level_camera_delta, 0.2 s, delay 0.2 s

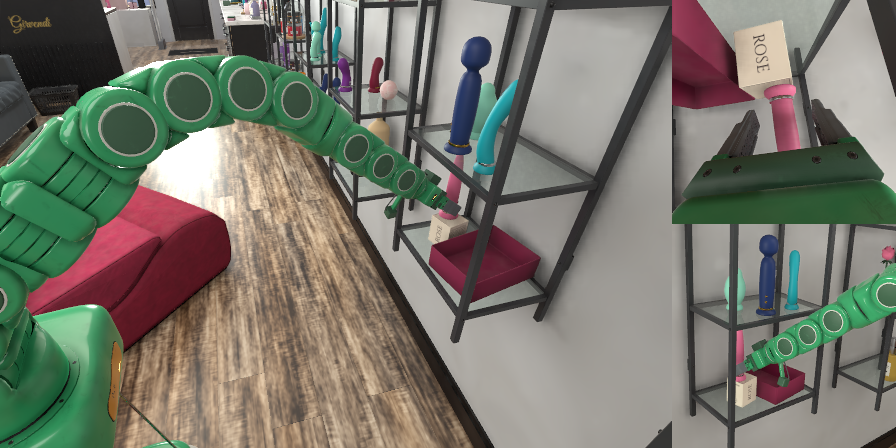R 272 505 818, 69 60 40, -49 -1 87, 74. Camera 1416, 0 57 82, 100 0 0

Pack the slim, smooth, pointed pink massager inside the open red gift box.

R518501511501500499500
